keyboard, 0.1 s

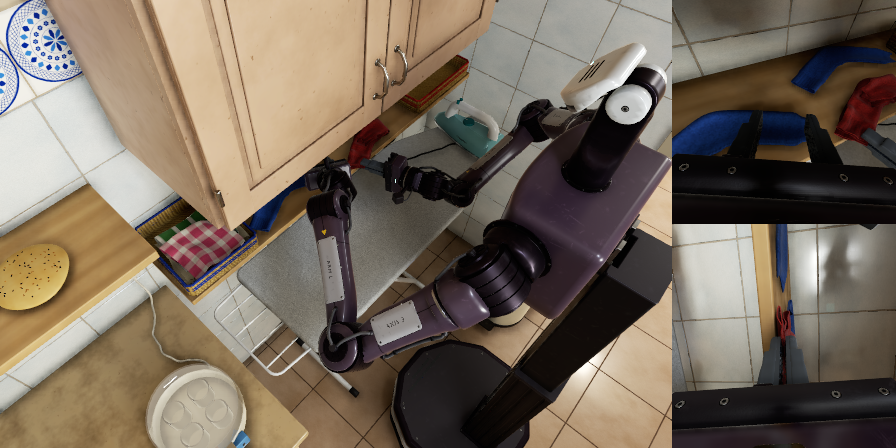R 69 1000 929, -86 11 50, -9 -99 5, 4. L -60 911 848, -26 50 83, 96 0 29, 44. Base. Camera 2140, -1 81 58, 100 2 0

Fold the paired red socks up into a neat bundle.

R> f2 x3
